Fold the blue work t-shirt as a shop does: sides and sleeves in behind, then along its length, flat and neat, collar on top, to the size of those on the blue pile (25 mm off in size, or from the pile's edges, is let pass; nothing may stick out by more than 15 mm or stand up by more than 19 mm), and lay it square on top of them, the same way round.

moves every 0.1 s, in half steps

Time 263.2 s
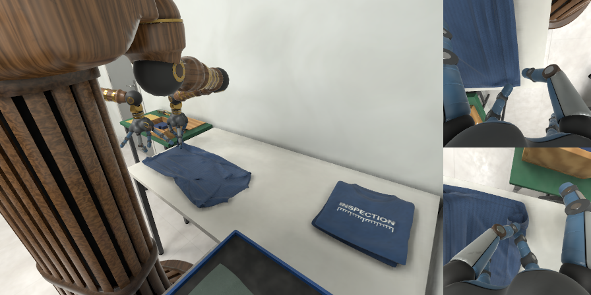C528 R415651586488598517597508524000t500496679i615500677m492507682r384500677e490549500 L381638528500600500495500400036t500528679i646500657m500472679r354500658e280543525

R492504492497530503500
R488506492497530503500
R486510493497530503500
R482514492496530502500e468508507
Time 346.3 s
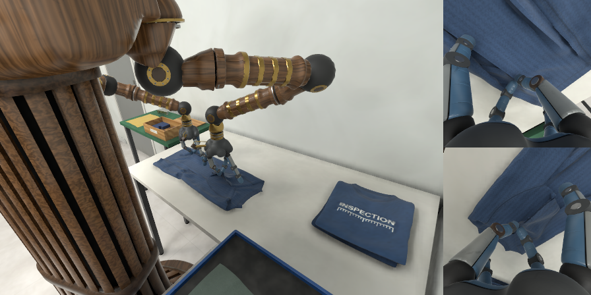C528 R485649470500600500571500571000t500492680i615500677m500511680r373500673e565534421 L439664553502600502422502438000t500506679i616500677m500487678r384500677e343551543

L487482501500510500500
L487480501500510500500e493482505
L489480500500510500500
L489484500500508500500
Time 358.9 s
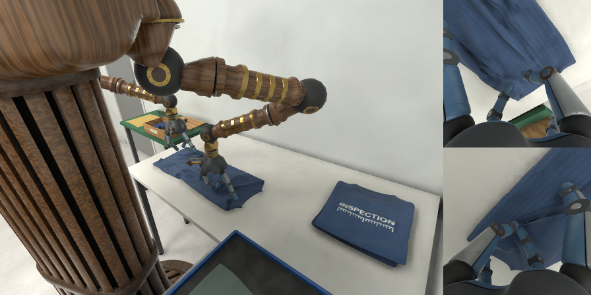C528 R478666464500600500571500571000t500492680i615500677m500511680r373500673e562552421 L425649544503600502431503427028t500524679i646500658m500477679r354500657e325541544

L508516534500490500500
L508520536500488500500
L508522536500488500500e522516500
L509526531500488500500e526516500
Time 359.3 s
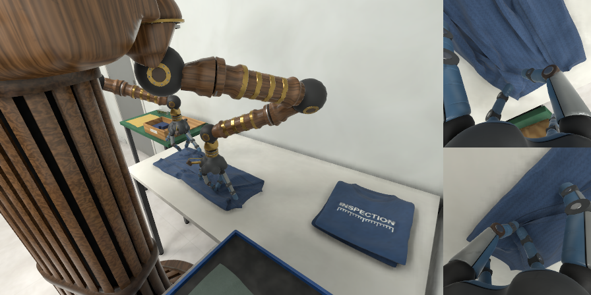C528 R478666464500600500571500571000t500492680i615500677m500511680r373500673e562552421 L427654552502600501438502421034t500527679i646500658m500473679r354500657e328544543

L507530527498488501500e525522498
L506536524498488501500e524528496
L505538522499490503500e526528496
L503538512501494502500e522526495
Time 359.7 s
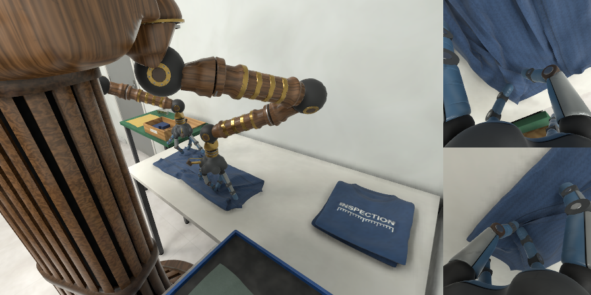C528 R478666464500600500571500571000t500492680i615500677m500511680r373500673e562552421 L428661556500600499444499417034t500527679i646500658m500473679r354500657e333549543

L499536503e513524495
L497530499e508520494
L497524497e507516495
L497512499
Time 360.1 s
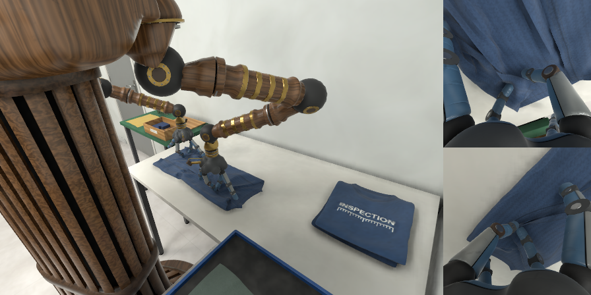C528 R478666464500600500571500571000t500492680i615500677m500511680r373500673e562552421 L428668557500600500445500416034t500527679i646500658m500473679r354500657e335553542

hold
hold
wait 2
L497502499t500495500m500505500
hold
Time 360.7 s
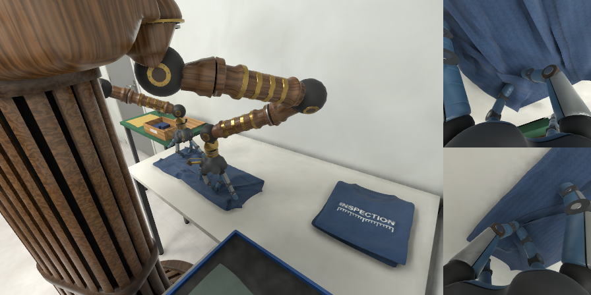C528 R478666464500600500571500571000t500492680i615500677m500511680r373500673e562552421 L428669557500600500445500416032t500526679i646500658m500474679r354500657e335554542

L499502498t500495500m500505500
Lt500495500m500506500
Lt500495500m500506500
Lt500495500m500506500
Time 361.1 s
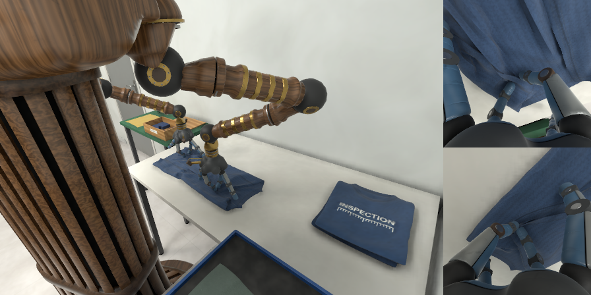C528 R478666464500600500571500571000t500492680i615500677m500511680r373500673e562552421 L429669557500600500445500416019t500519679i646500658m500481679r354500657e335554542

Lt500495500m500506500
Lt500495500m500506500
Lt500495500m500506500
Lt500494499m500506499
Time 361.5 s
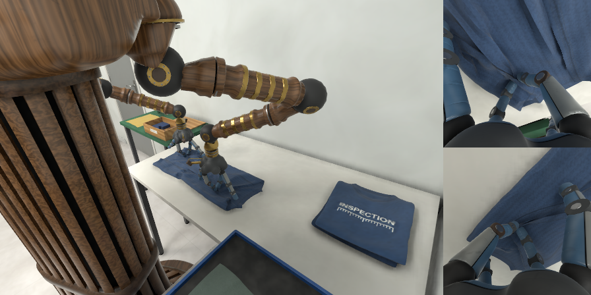C528 R478666464500600500571500571000t500492680i615500677m500511680r373500673e562552421 L429669557500600500445500416007t500513679i646500658m500487680r354500657e335554542

Lt500494499m500507499
Lt500494499m500508500
Lt500494499m501505500
Lt500494497m501509495r501500501
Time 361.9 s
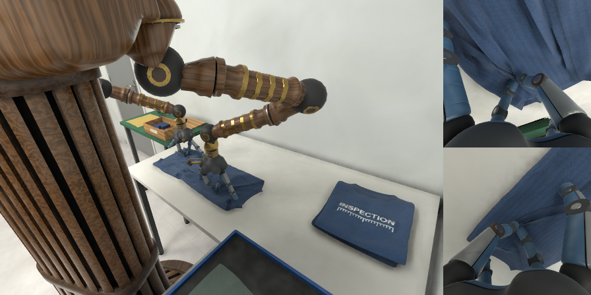C528 R478666464500600500571500571000t500492680i615500677m500511680r373500673e562552421 L429669557500600500445500416001t500511680i646500658m499490681r354500657e335554542

Lt500484490i495500504m501523485r504500503
Lt500476484i493500506m501535476r507500506
Lt500473482i492500506m501539472r508500507
Li492500506r508500506
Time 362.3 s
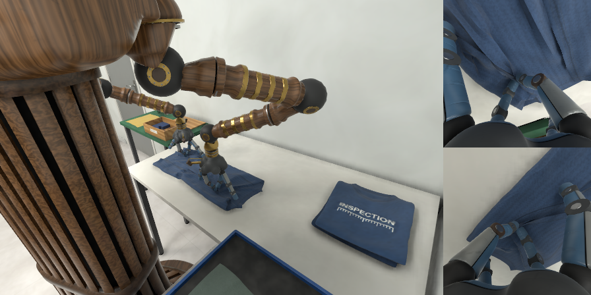C528 R478666464500600500571500571000t500492680i615500677m500511680r373500673e562552421 L429669557500600500445500416000t500510680i640500663m499491681r359500662e335554542

Li492500506r508500506
Li492500505r508500506
Li492500505r508500505
Li492500505r508500505
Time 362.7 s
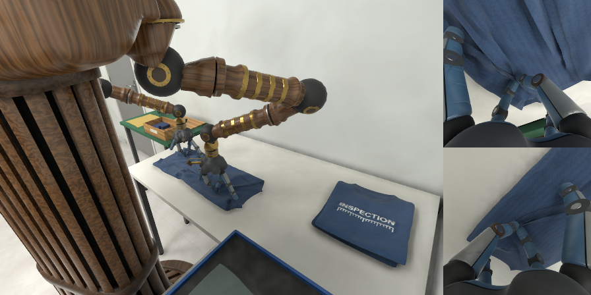C528 R478666464500600500571500571000t500492680i615500677m500511680r373500673e562552421 L429669557500600500445500416000t500510680i631500669m499491681r367500668e335554542

Li492500505r505500503
Li491500505r506500503
L497500499i491500504
L497494499i493500503r505500503
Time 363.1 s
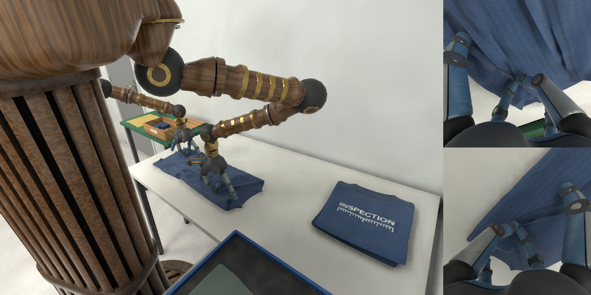C528 R478666464500600500571500571000t500492680i615500677m500511680r373500673e562552421 L429669557500600500445500416000t500510680i622500674m499491681r376500673e335554542

L499486503i495500502r505500502
L498478505
L500476504499502498500
L500478504r503500501
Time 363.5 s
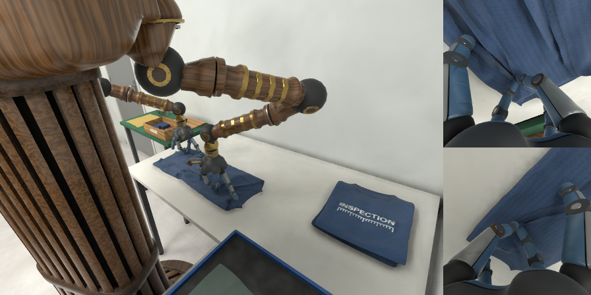C528 R478666464500600500571500571000t500492680i615500677m500511680r373500673e562552421 L429665558500600500445500417000t500510680i616500677m499491681r382500676e334552542

L499482503
hold
L499496498
hold
hold
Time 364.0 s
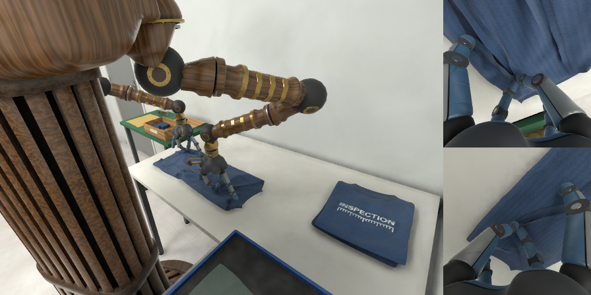C528 R478666464500600500571500571000t500492680i615500677m500511680r373500673e562552421 L429663559500600500445500417000t500510680i616500677m499491681r384500677e334551542

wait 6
L497498499
L497502499
L497510499
L497518497e511504500
L495522498e513508499
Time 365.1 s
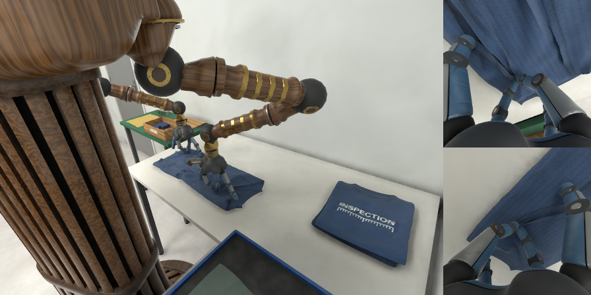C528 R478666464500600500571500571000t500492680i615500677m500511680r373500673e562552421 L429665559500600500445500417000t500510680i616500677m499491681r384500677e335552542

L496522500e509516496
L497520497
L497512497
hold
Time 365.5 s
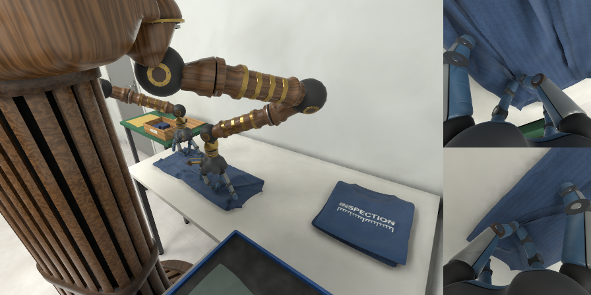C528 R478666464500600500571500571000t500492680i615500677m500511680r373500673e562552421 L429669559501600500445500417000t500510680i616500677m499491681r384500677e335554542

hold
L498504501
L499504503t500482487i507500497m501528480r494500497
L500504504t500501496i516500491m501503493r483500491
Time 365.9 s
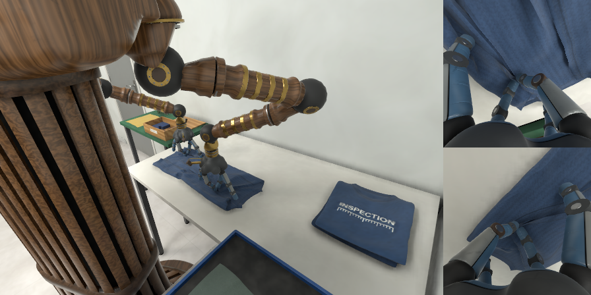C528 R478666463500600500571500571000t500492680i615500677m500511680r373500673e562552421 L429669559501600500444500417000t500511680i619500676m499491681r381500676e335554542

L500504506t500512498i522500487m501485498r477500487
L502502506t500517501m501480499r480500487
L502498504t500517501i513500491m501478501r486500489
L501498502t500508501i510500493m500482501r494500495
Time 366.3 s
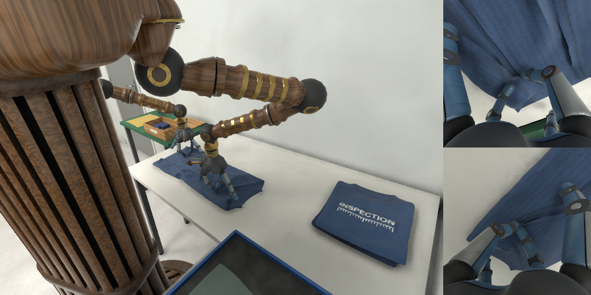C528 R478666464500600500571500571000t500492680i615500677m500511680r373500673e562552421 L430670560500600500444500417034t500528679i639500663m500474677r361500664e337555541

L500498504t500501500i508500494m500487501r493500494
L500498504t500498500m500494501
L500498504t500493497i499500501m500509498r498500498
L502500504t500486493i495500504m500523491r503500503
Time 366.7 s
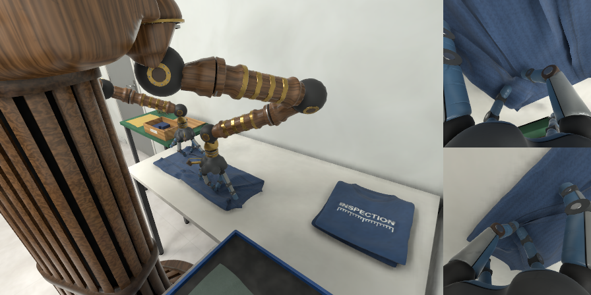C528 R478666464500600500571500571000t500492680i615500677m500511680r373500673e562552421 L430670562500600500444500417033t500524678i645500659m500471677r356500659e337555541

L502500504t500480488i492500507m500533483r508500506
Lt500485491i492500506m500525486r508500506
Lt500495497i492500506m500509496r508500506
Lt500502502i492500506m500498503r508500506
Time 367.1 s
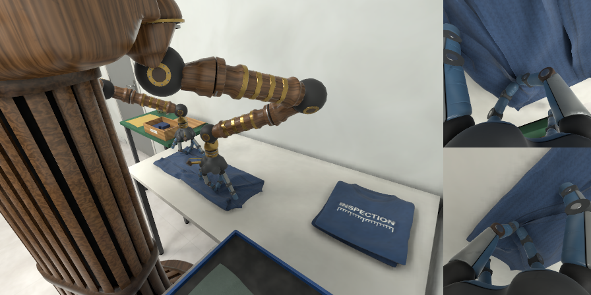C528 R478666464500600500571500571000t500492680i615500677m500511680r373500673e562552421 L431670562500600500444500417001t500512671i635500666m500491668r365500666e338555541

Lt500504504i492500505m500494505r508500505
Lt500504504i492500505m500493506r508500505
Lt500501503i493500504m500495505r508500505
Lt500500503i495500503m500498504r508500504
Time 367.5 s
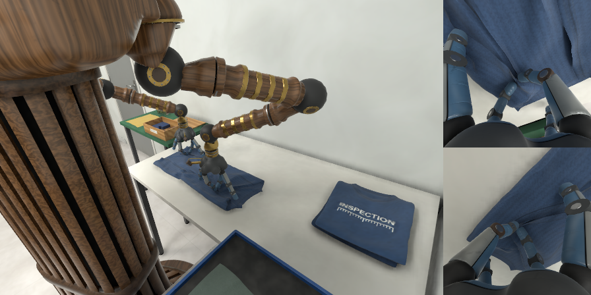C528 R478666464500600500571500571000t500492680i615500677m500511680r373500673e562552421 L431670562500600500444500417011t500515676i626500672m500485675r374500672e338555541

Lt500499502i498500501r503500501
Li503500498m500499502r496500498
Lt500500501i507500495m500498502r490500494
Lt500501501i509500494r489500494
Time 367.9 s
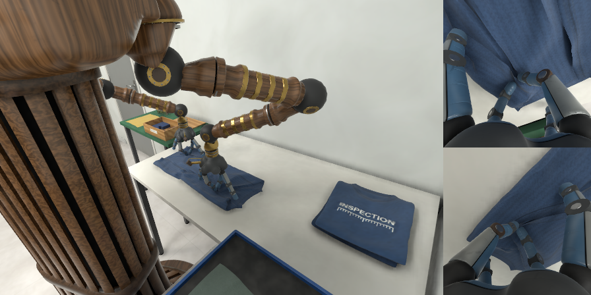C528 R478666464500600500571500571000t500492680i615500677m500511680r373500673e562552421 L431670562500600500444500417012t500515678i629500670m500484677r371500670e338555541

Li509500494m500498501r491500494
Li508500495r492500495
Li507500495r494500496
Li505500496r495500496
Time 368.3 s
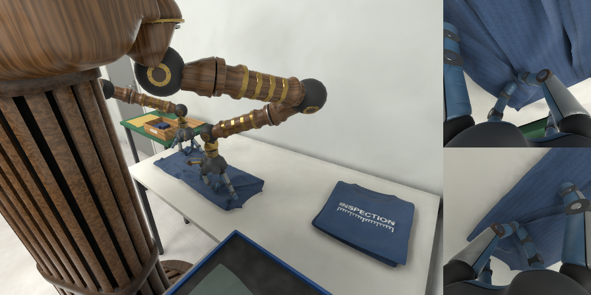C528 R478666464500600500571500571000t500492680i615500677m500511680r373500673e562552421 L431670562500600500444500417013t500516678i639500664m500483677r360500663e338555541

Li504500497r495500496
hold
Li502500498m500498501
Li502500498r497500497
